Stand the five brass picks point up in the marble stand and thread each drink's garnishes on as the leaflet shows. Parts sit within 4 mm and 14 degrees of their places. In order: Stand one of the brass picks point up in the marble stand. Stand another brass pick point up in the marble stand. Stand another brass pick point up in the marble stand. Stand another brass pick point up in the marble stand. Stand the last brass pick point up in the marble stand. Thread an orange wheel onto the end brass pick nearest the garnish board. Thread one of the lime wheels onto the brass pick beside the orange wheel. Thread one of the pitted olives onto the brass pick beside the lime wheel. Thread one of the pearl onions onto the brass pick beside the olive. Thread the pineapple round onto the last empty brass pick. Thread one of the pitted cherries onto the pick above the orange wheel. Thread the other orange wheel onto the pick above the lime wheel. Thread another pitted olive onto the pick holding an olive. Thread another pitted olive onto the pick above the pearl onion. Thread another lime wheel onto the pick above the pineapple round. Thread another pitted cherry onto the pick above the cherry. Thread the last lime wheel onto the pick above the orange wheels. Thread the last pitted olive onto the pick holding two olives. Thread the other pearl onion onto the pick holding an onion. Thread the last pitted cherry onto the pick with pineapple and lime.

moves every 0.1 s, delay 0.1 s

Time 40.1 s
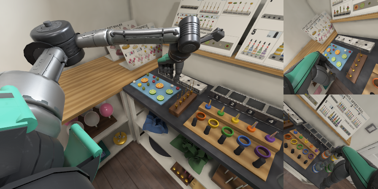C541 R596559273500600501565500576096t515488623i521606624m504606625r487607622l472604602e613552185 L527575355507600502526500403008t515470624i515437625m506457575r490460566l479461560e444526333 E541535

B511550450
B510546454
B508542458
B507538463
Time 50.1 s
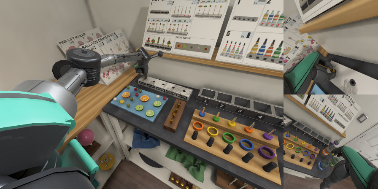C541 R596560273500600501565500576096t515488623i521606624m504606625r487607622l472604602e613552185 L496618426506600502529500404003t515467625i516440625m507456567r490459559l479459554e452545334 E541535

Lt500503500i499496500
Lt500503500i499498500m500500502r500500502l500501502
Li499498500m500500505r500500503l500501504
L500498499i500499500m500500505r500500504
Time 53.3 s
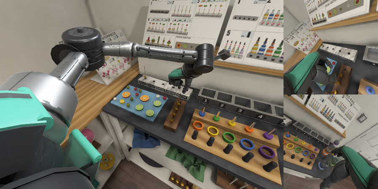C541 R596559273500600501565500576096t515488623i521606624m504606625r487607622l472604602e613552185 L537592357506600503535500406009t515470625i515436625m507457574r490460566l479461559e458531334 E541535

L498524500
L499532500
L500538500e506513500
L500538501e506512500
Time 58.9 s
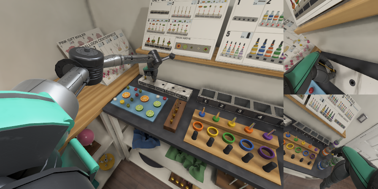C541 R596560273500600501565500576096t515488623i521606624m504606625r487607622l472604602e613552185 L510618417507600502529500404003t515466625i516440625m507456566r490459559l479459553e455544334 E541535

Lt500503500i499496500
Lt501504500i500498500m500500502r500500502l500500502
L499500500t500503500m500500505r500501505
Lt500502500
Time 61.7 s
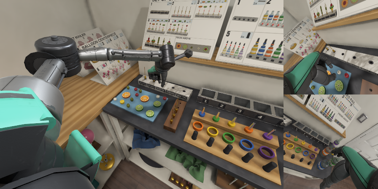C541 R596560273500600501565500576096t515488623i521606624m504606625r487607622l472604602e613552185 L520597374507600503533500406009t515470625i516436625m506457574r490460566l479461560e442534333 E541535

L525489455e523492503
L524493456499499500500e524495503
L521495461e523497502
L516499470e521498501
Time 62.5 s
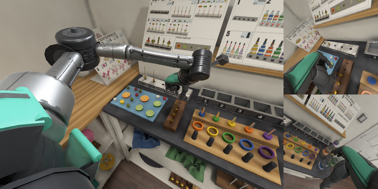C541 R596560273500600501565500576096t515488623i521606624m504606625r487607622l472604602e613552185 L533593350507600503535500406009t515470625i516436625m506457574r490460566l479461560e455531335 E541535

hold
hold
L499506500
L498514500
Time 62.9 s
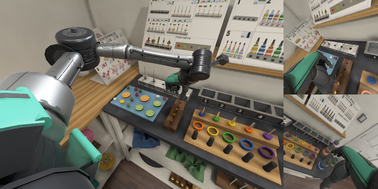C541 R596560273500600501565500576096t515488623i521606624m504606625r487607622l472604602e613552185 L533593350507600503535500406009t515470625i516436625m506457574r490460566l479461560e455531335 E541535

L498525500
L499532500
L500537500
L500537500e508513500
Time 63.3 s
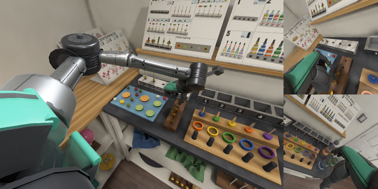C541 R596560273500600501565500576096t515488623i521606624m504606625r487607622l472604602e613552185 L532606350507600502535500406009t515470625i516436625m506457574r490460566l479461560e456536335 E541535

L500532500e507510500
L500523500t500497500i500501500
L500515500t500494500i500504500
L500508500
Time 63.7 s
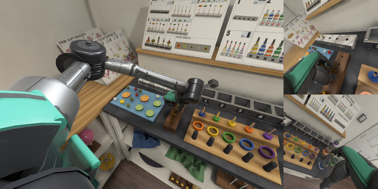C541 R596559273500600501565500576096t515488623i521606624m504606625r487607622l472604602e613552185 L532616350507600502535500406006t515468625i516437625m506457574r490460566l479461560e458540335 E541535

Lt500495500i500504500
Lt500495500i500504500
Lt500498499i500501500
Lt501495498i501505498m500500498r500500499l500499499
Lt501494498m500500497r500500497l500500497
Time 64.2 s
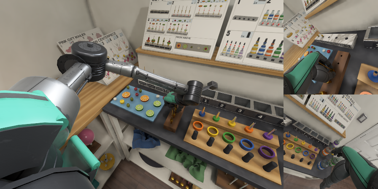C541 R596559273500600501565500576096t515488623i521606624m504606625r487607622l472604602e613552185 L532617350507600502535500406001t515464625i516440626m506457574r490460566l479461560e458540335 E541535

Lt501493498i501506498m500500497
L500498500t500493498m500500497r500500497l500500497
L500490500m500500497r500500497
L500480500m500500497l501499498
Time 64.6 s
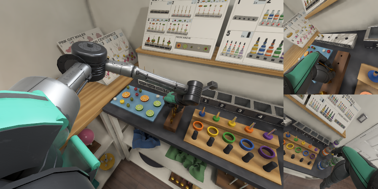C541 R596559273500600501565500576096t515488623i521606624m504606625r487607622l472604602e613552185 L532617350507600502535500406000t515464624i516441625m506456571r490460562l479461556e458540335 E541535

L499471502
L497469506m500500497r500499498l500499498
L493478517500501501500e487488500
L489489528e485492499
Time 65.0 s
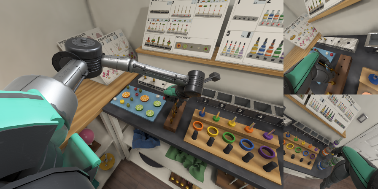C541 R596559273500600501565500576096t515488623i521606624m504606625r487607622l472604602e613552185 L532606352507600502535500406000t515464624i516441625m506456567r491459560l479460554e454536335 E541535

L484497540500502500500e481497498
L481500548e479499498
L479502552500502500500e481501498
L480502553500503500500e484502498
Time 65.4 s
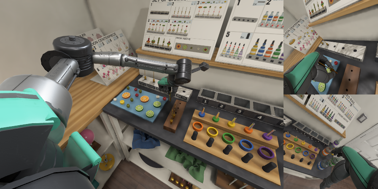C541 R596560273500600501565500576096t515488623i521606624m504606625r487607622l472604602e613552185 L525605369507600502533500406000t515463624i516440625m506456566r490459559l479460553e447535334 E541535

L482501553e489501498
L484503552501502500500e499502500
L493504552
L502505550
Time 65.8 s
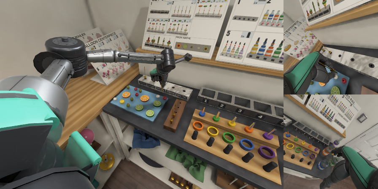C541 R596559273500600501565500576096t515488623i521606624m504606625r487607622l472604602e613552185 L518606391506600502529500404000t515463624i516440625m507456566r490459559l479460553e446536334 E541535

L508505540
L510504527
L507501513501501499500
L503500504
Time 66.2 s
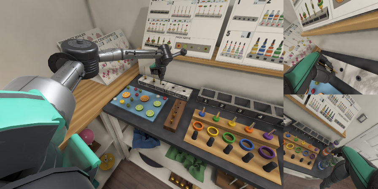C541 R596560273500600501565500576096t515488623i521606624m504606625r487607622l472604602e613552185 L520608406506600502529500404000t515463624i516440625m506456566r490459559l479460553e455538335 E541535

hold
hold
hold
hold
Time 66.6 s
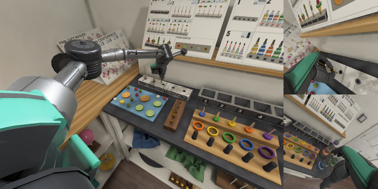C541 R596560273500600501565500576096t515488623i521606624m504606625r487607622l472604602e613552185 L521608406507600502528500404000t515463624i516440625m507456566r490459559l479460553e455539335 E541535

hold
hold
L501500500
L501500500
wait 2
L506501501
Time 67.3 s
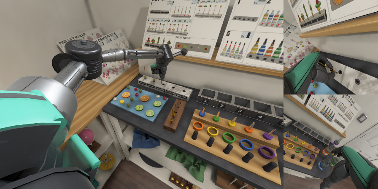C541 R596560273500600501565500576096t515488623i521606624m504606625r487607622l472604602e613552185 L521608406507600502528500404000t515463624i516440625m507456566r490459559l479460553e455539335 E541535

L511504502t502494499r499499500
L510505502
L503505501
L499503501
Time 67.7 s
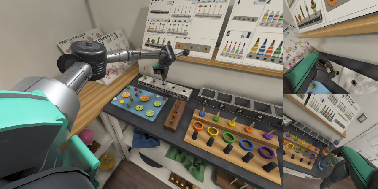C541 R596560273500600501565500576096t515488623i521606624m504606625r487607622l472604602e613552185 L524610407507600502528500404000t516464625i516441625m507456566r490459559l478460553e459540335 E541535

L498503501
L498503500t500494498
L500504500
hold
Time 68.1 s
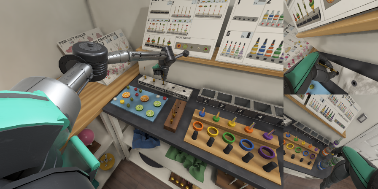C541 R596560273500600501565500576096t515488623i521606624m504606625r487607622l472604602e613552185 L524611407507600502528500404000t516463625i516441625m507456566r490458559l478460553e459541335 E541535

hold
hold
L499500500
L499498499
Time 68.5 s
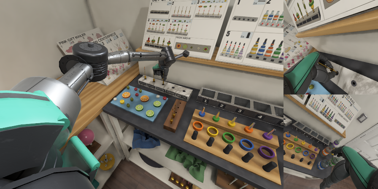C541 R596560273500600501565500576096t515488623i521606624m504606625r487607622l472604602e613552185 L524611407507600502528500404000t516463624i516441625m507456566r490458559l478460553e459541335 E541535

L500496500
L500493500
L495493498e493493500
L490495495
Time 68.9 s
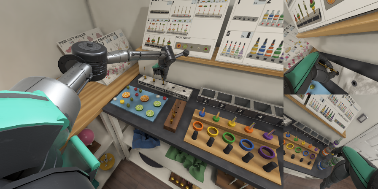C541 R596560273500600501565500576096t515488623i521606624m504606625r487607622l472604602e613552185 L524609407507600502528500404000t516463625i516440625m507456566r490458559l478460553e458539335 E541535

L491498496
hold
Lt499495498
hold
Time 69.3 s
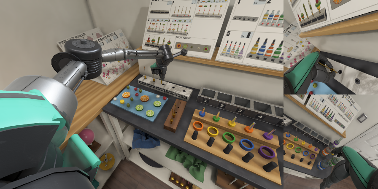C541 R596559273500600501565500576096t515488623i521606624m504606625r487607622l472604602e613552185 L521608406507600502528500404000t516463625i516440625m507456566r490458559l478460553e455538335 E541535

L501500500
L506501501
L511503501
L509504501
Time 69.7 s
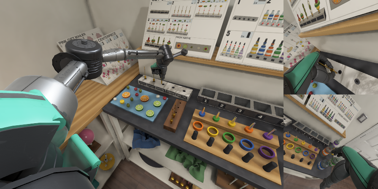C541 R596559273500600501565500576096t515488623i521606624m504606625r487607622l472604602e613552185 L523609406507600502528500404000t515464624i516441625m507456566r490458559l478460553e458539335 E541535

L503503502
L499503502
L498503501
L499504500
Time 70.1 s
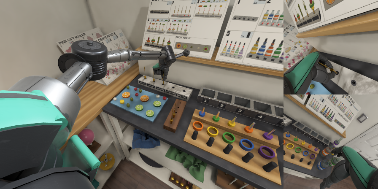C541 R596559273500600501565500576096t515488623i521606624m504606625r487607622l472604602e613552185 L524611407507600502528500404000t515464624i516441625m507456566r490458559l478460553e459540335 E541535

L500503499
L500502499
hold
hold
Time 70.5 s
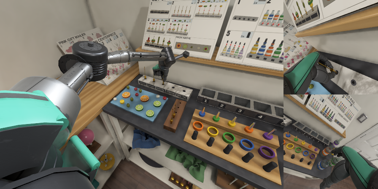C541 R596560273500600501565500576096t515488623i521606624m504606625r487607622l472604602e613552185 L524612407507600502528500404000t515464624i516441625m507456566r490458559l478460553e459540335 E541535

hold
hold
L500506500
L500511500t501496499i501505499
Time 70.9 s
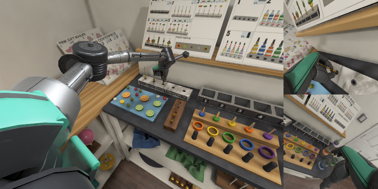C541 R596560273500600501565500576096t515488623i521606624m504606625r487607622l472604602e613552185 L524612407507600502528500404000t515464624i516441625m507456566r490458559l478460553e459541335 E541535

L500514500t500499500i500502500
L500511501t500501500i500499500
L500507500t500501500
Lt500502500i500498500
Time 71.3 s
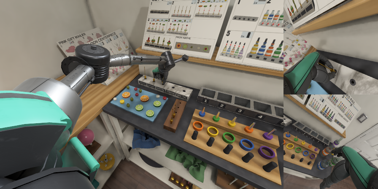C541 R596560273500600501565500576096t515488623i521606624m504606625r487607622l472604602e613552185 L523617407507600502529500404002t515465625i516440625m506456566r490458559l478460553e460543334 E541535

Lt500502500i500497500
L500500500t500502500
Lt500503500m500500502r500500502l500500502
Lt500503500i499499500m500500505r500501505
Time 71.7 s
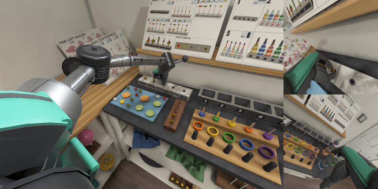C541 R596559273500600501565500576096t515488623i521606624m504606625r487607622l472604602e613552185 L524618407507600502528500404006t515467624i516437625m506456566r490458559l478460554e460543334 E541535

L500498500m500500505
L500491500m500500505r500501503l500500502
L499483499m500500502r500500502
L494480493m500500502r500500502l500500502
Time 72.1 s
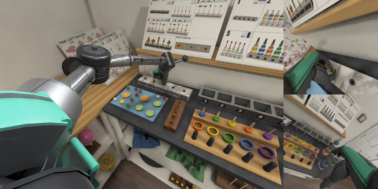C541 R596560273500600501565500576096t515488623i521606624m504606625r487607622l472604602e613552185 L524616407507600502529500404008t515470624i515436625m507457572r490460564l478460556e459542334 E541535

L488482487m500500502e479488501
L483485478e470487499
L482487470499499500500l501500501e469489498
L490487461
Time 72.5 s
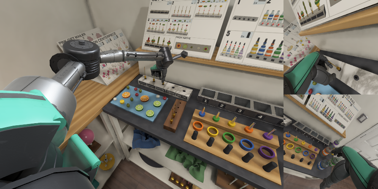C541 R596560273500600501565500576096t515488623i521606624m504606625r487607622l472604602e613552185 L519608400507600503529501404008t515470624i515436625m507457574r490460566l478460558e448537334 E541535

L501485456499498501500
L509483452500498501500l500501501
L512483451500498500500
L512484450499498500500e502493500
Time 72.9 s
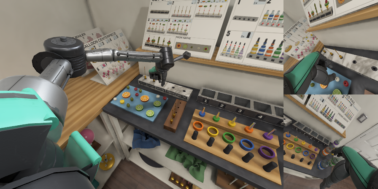C541 R596560273500600501565500576096t515488623i521606624m504606625r487607622l472604602e613552185 L519602382507600503531501405008t515470624i515436625m507457574r490460566l478460559e443535333 E541535

L512483450499498500500e504491500
L512483449499498501500e509492501
L512484449499498501500e513494502
L512489450499498501500e516495502
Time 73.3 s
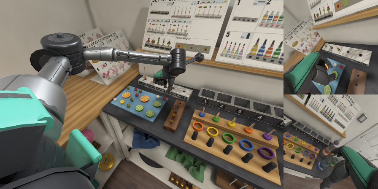C541 R596560273500600501565500576096t515488623i521606624m504606625r487607622l472604602e613553185 L524595362507600503534501406008t515470624i515436625m507457574r490460566l478461559e446532334 E541535

L512493453
L510496461
L507500472
L504500486
